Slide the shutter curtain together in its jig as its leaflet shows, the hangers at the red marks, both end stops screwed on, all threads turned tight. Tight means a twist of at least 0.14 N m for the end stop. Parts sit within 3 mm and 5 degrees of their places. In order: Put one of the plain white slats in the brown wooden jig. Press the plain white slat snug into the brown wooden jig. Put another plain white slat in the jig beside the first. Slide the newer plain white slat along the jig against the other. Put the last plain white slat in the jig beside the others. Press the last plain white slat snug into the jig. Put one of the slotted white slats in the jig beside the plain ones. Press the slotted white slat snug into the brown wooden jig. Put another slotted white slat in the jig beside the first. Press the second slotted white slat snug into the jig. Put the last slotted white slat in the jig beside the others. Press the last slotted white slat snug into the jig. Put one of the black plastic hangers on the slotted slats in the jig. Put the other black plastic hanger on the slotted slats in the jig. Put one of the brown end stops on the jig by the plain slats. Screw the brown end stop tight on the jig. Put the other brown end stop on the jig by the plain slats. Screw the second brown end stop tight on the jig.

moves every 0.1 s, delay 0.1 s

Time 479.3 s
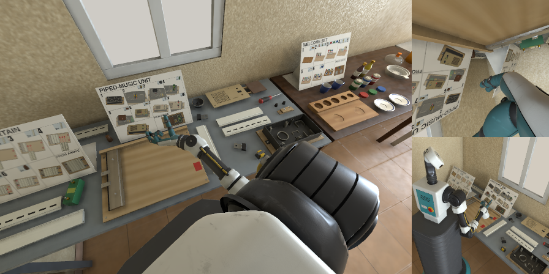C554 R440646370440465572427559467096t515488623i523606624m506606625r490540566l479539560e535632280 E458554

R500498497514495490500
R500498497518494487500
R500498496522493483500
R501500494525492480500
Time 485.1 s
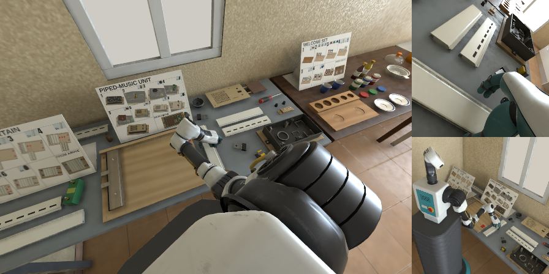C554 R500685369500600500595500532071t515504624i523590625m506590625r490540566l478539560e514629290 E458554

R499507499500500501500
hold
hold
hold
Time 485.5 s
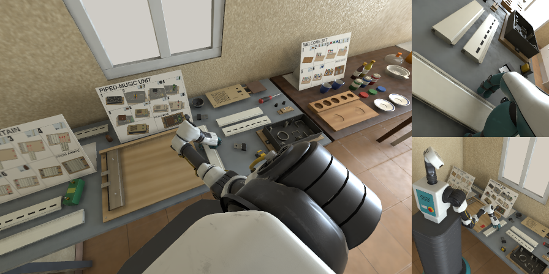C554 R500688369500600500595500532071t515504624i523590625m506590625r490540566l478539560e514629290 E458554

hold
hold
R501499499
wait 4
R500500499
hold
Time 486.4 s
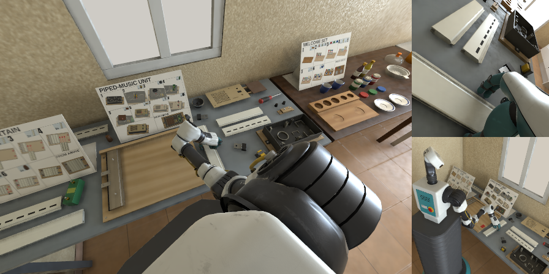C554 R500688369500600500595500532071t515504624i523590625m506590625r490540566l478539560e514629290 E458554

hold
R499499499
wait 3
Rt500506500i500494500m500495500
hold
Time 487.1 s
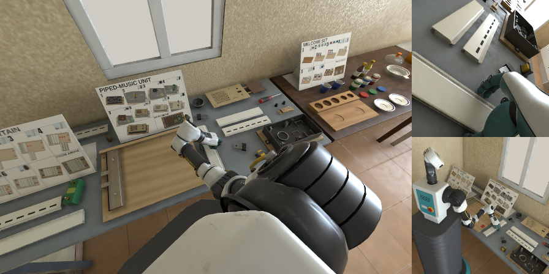C554 R500688369500600500595500532069t515505624i523588625m506590625r490540566l478539560e514629290 E458554

Rt500506500i500494500m500495500
Rt500505500i500494500m500495500
Rt500505500i500495500m500495500
Rt499500500i501500500m500495500
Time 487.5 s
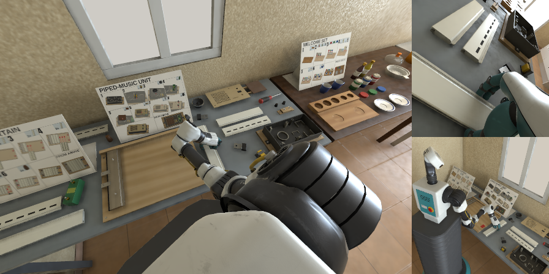C554 R500688369500600500595500532057t515511624i523582625m506583625r490540566l478539560e514629290 E458554

Rt500499500i500501500m500495500
Rt500503500i500499500m500499500
Rt501511500i499495500m500497500r500500499l500501498
Rt501517499i499492500m500495499r500500497l501500497
R500498500t501518498i499492499m500493498l501501497
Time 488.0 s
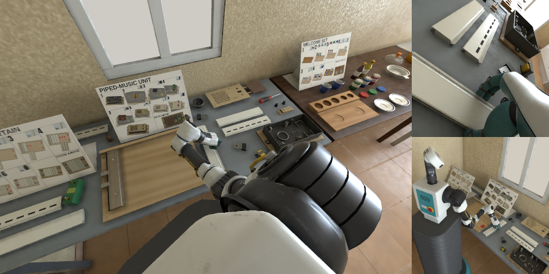C554 R500688369500600500595500532055t515512624i523582625m506582625r490540565l478539559e514629290 E458554

R500492500i500491499m500492499r500500497l501501497
R500485499r500500497
R500476499r500500497l500500498
R500472499i499491499r500500497l500500498
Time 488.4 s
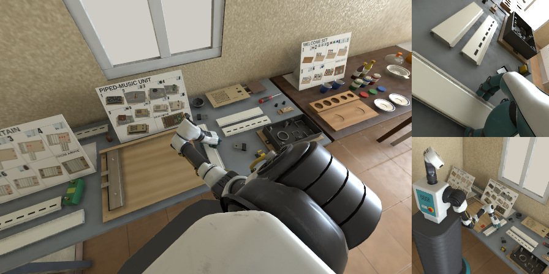C554 R500683369500600500595501532054t515512624i524581625m507582625r490540561l479540555e515629290 E458554

R500473500
R500480499r500501497l500501498
R500488499
hold
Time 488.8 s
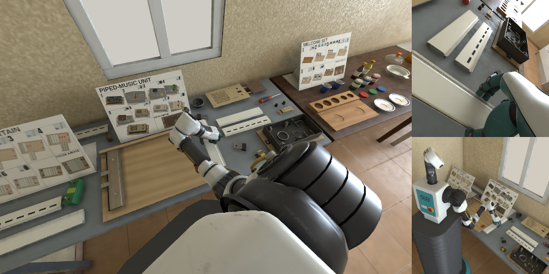C554 R500675369500600500595501532054t515512624i524581625m507582625r490541557l478541552e515629290 E458554

R499498499r500501499l500501498
R499498499
hold
Rr499501499
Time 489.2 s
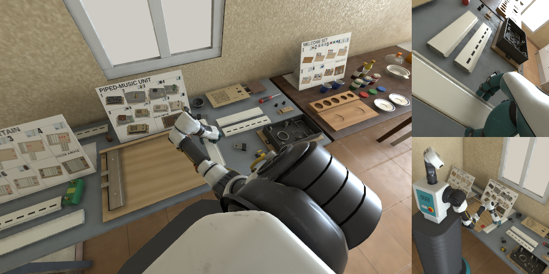C554 R500675369500600500595500532054t515512624i524581625m507582625r490542557l478542551e515629290 E458554

R504498497
R512497494501500499500
R519496491
R519496490
R521496489
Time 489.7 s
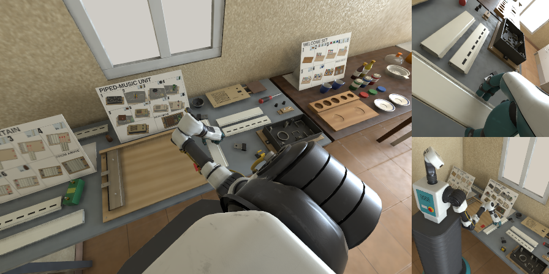C554 R504675367500600500595499532054t515512624i524581625m507582625r490542556l478542551e519630288 E458554

R525497487
R534498481501501499500
R544500474501502499500
R546501472501503500500
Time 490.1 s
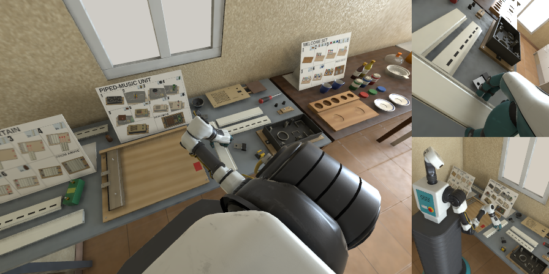C554 R515674362501600501595499532054t515512624i524581625m507582625r490542556l478542551e531632284 E458554

R540500476501505500500
R530499482501507500500
R521499488500507499500
R517499490500507499500
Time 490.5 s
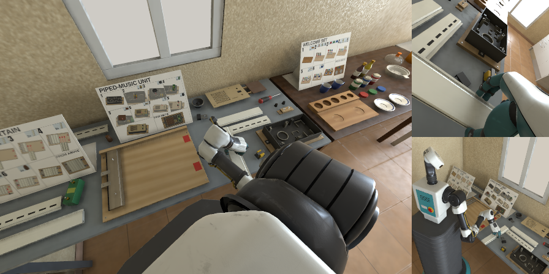C554 R531675353501600503597499525054t515512624i524581625m507582625r490542556l478542551e549629277 E458554

R517499490501509499500
R514498492501508500500
R507498495
R501498499500501500500
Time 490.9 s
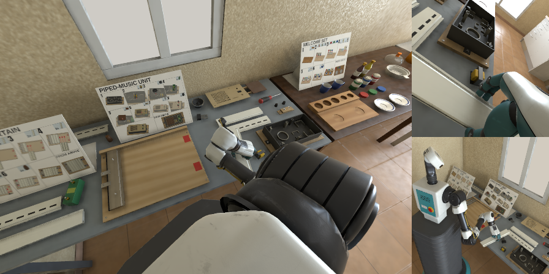C554 R539675349501600504599498514054t515512624i524581625m507582625r490542556l478542551e558626276 E458554

hold
hold
hold
hold
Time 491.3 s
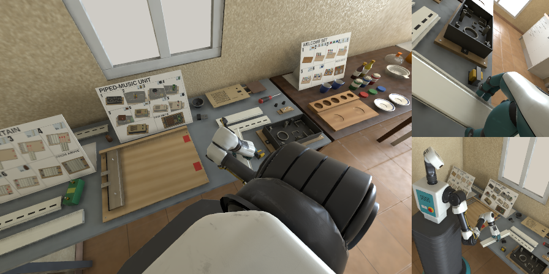C554 R539675348501600504599498514054t515512624i524581625m507582625r490542556l478542551e558626276 E458554

R499499500
hold
R498499500
hold
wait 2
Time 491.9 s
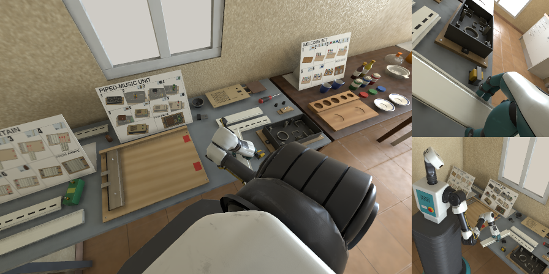C554 R539675349501600504599498514054t515512624i524581625m507582625r490542556l478542551e558627276 E458554

B501504502
B503512505
B505521509
B506530513
B508538517
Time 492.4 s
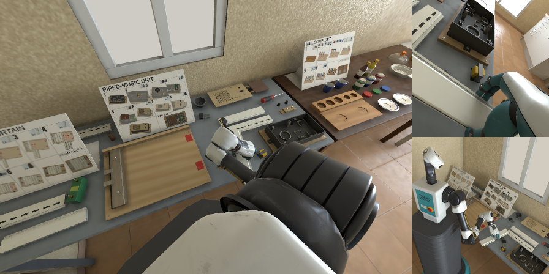C555 R538675348501600504599498514054t515512624i524581625m507582625r490542556l478542551e555627275 E458554

R497498499 B510545520
B511552523
B512559526
B512563528
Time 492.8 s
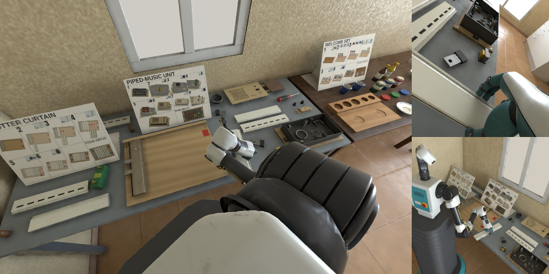C554 R538675348501600504599498514054t515512624i524581625m507582625r490542556l478542551e553627274 E458554

B513567529
B514570531
B514572532
B514572532
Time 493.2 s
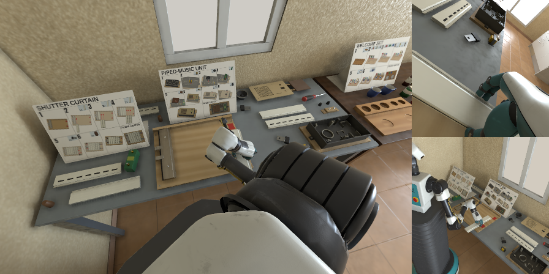C554 R538675348501600504599498514054t515512624i524581625m507582625r490542556l478542551e557627276 E458554

B514572531
B514570531
B514567530
B513562528
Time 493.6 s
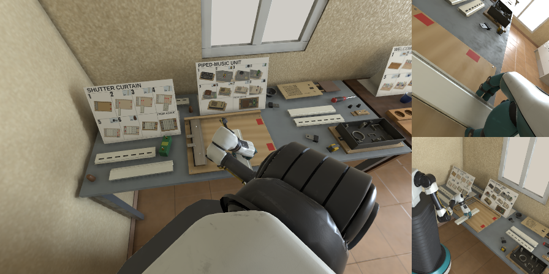C554 R539675349502600504599498514054t515512624i524581625m507582625r490542556l478542551e558627276 E458554

B512558525
B510553523
B509545520
B508537517
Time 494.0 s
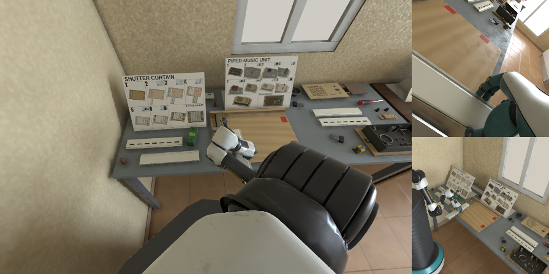C554 R540675349502600504599498514054t515512624i524581625m507582625r490542556l478542551e557626276 E458554

B506529513
Rt501517498m499491498r500501500 B504521510
B503513506
hold
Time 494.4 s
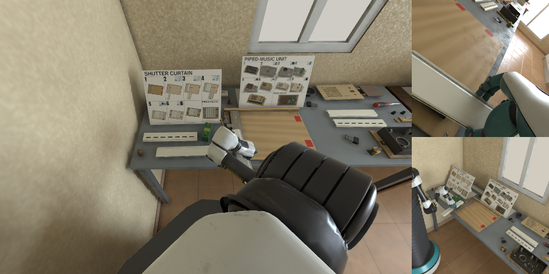C554 R540675349502600504599498514054t515512624i524581625m506581625r490543556l478542551e559626277 E458554

hold
hold
hold
hold
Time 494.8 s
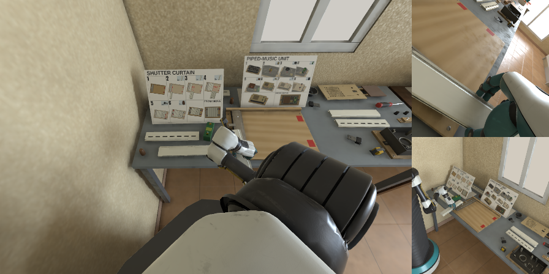C554 R539675349501600504599498514054t515512625i524581625m506581625r490543556l478542551e558626277 E458554

hold
hold
hold
hold
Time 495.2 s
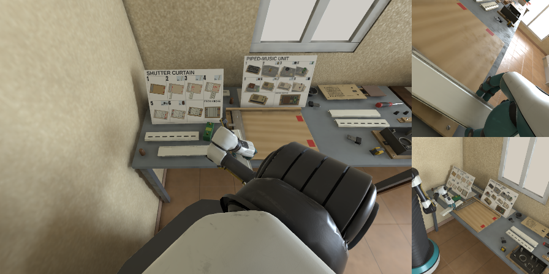C554 R539675349502600504599498514054t515512625i524581625m506581625r490543556l478542551e558627276 E458554

R506499496500499502500
R512499492501497504500
R516498489501498505500
R517498488500500504500
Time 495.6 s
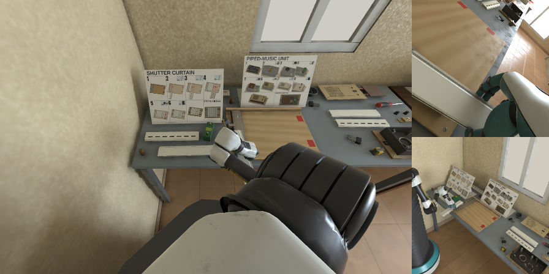C554 R541675347499600504599500515054t515512625i524581625m506581625r490543556l478542551e563624275 E458554

R524497484498503502500
R530498480497506501500
R527498482497507499500
R520500487497507497500
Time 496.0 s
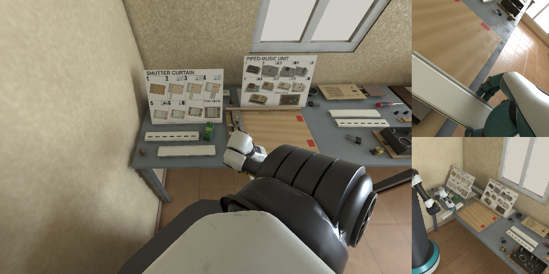C554 R551675341495600503599505512054t515512625i524581625m506581625r490543556l478542551e580612276 E458554

R514501491496507496500t500517498
R511503493496507496500
R506502496497504497500
hold
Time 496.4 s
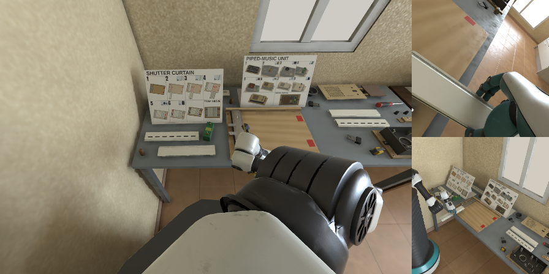C554 R558676336499600499600501502054t515512625i524581625m506581625r490543556l478542551e585607278 E458554

R499498500
hold
R498499499
R497500491
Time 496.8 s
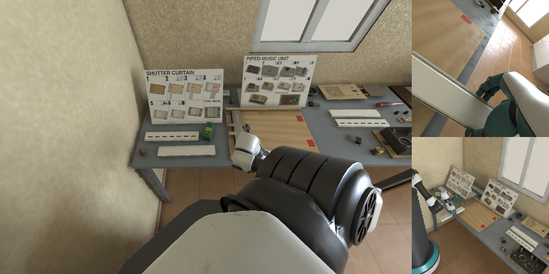C554 R559676336501600497600500501054t515512625i524581625m506581625r490543556l478542551e585607279 E458554

R496502481
R494504468499500499500
R493507462
R493510467
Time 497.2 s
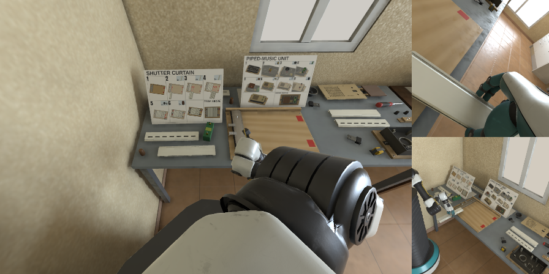C554 R558677329501600497600499501054t515512625i524581625m506581625r490543556l478542551e583609271 E458554

R494512480
R496513493
R497512501499500500500
R498507505
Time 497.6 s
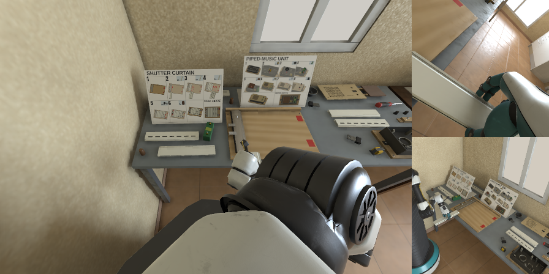C554 R556682320501600497600499501054t515512625i524581625m506581625r490543556l478542551e577615260 E458554

R498502507
R499499508
R499498507
R499498505
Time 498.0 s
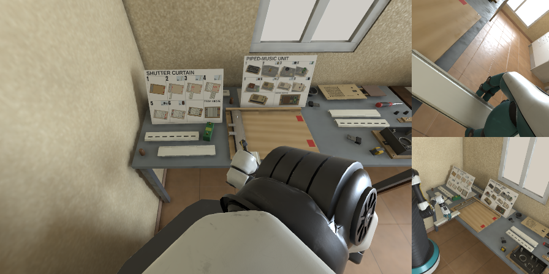C554 R556685322501600496600499501054t515512625i524581625m506581625r490543556l478542551e576616261 E458554

hold
hold
hold
R498498507t501525495i499488499m500488497
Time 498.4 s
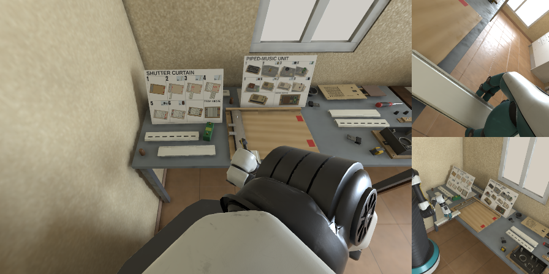C554 R556685323501600496600499501054t515512624i524581625m506581625r490543556l478542551e576616262 E458554

R498498516501500500500t501527495i499487499
R498498528m500487497
R498498535i499486499
R498498540501500500500
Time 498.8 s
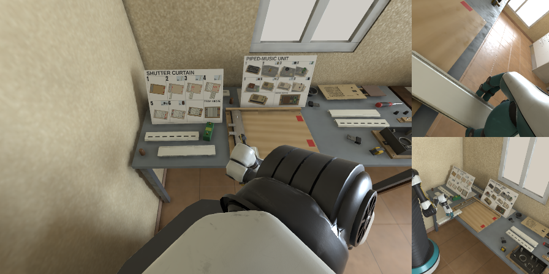C554 R556684333501600497600499501053t514513624i523581626m506581625r490543556l478542551e575617271 E458554

R498498539
R498498539501500500500t502527495
R498498537
R498498531501500500500
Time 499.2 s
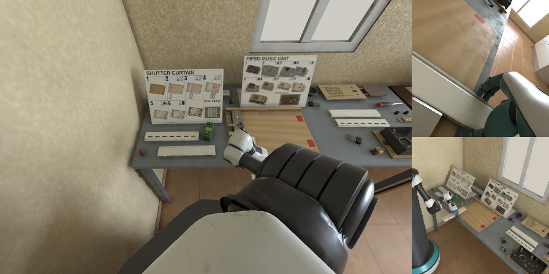C554 R556685349501600497600499500053t514513624i524581626m506581625r490543556l478542551e570618282 E458554

R498498522
R498498512501500500500
Rt502520497i499490499m500490498
Rt500507500i500496500m500497500
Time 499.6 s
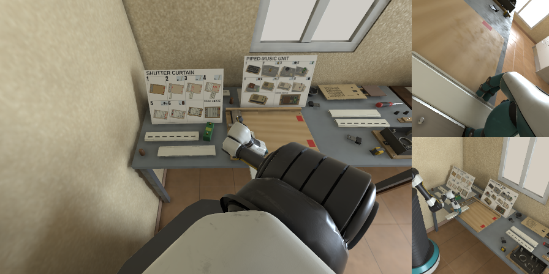C554 R556685355501600498600499500053t514513624i523581626m506581625r490543556l478542551e567619286 E458554

Rt500499500i500501500m500501500
Rt500497500i500503500m500503500
Rt500496500i500505500m500505500
Rt500491500i500509500m500509500r500498503l500498504
